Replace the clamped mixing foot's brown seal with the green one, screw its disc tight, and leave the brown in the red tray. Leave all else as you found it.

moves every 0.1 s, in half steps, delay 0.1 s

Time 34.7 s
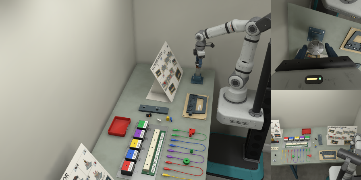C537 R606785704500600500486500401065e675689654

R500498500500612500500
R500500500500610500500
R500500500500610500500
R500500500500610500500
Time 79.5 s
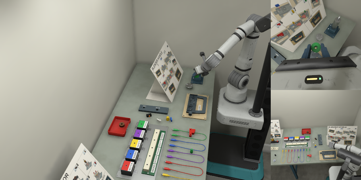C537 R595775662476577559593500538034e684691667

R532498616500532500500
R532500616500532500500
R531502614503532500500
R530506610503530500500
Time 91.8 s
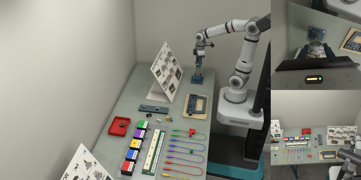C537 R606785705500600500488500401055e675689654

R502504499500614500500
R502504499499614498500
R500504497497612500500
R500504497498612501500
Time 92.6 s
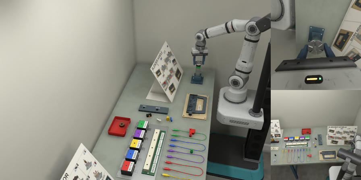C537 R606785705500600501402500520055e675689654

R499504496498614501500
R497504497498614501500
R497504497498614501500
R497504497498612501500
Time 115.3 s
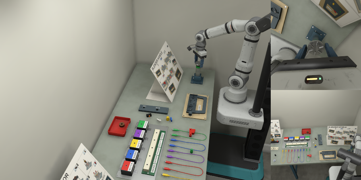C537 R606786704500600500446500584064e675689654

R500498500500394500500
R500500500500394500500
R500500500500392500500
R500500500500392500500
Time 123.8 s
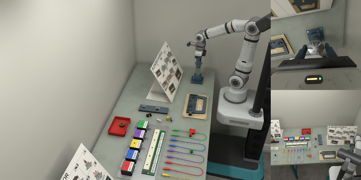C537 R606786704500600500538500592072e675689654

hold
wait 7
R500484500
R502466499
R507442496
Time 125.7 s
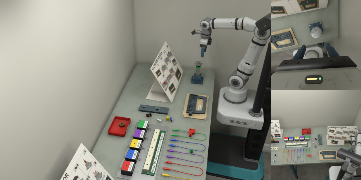C537 R613761700500600500538500592072e687692645

hold
hold
hold
hold
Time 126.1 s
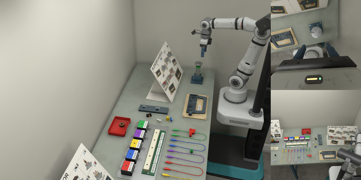C537 R613761700500600500538500592072e687692645

hold
hold
hold
hold
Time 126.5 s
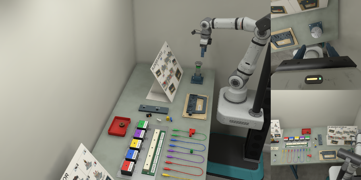C537 R613761700500600500538500592072e686692645

done
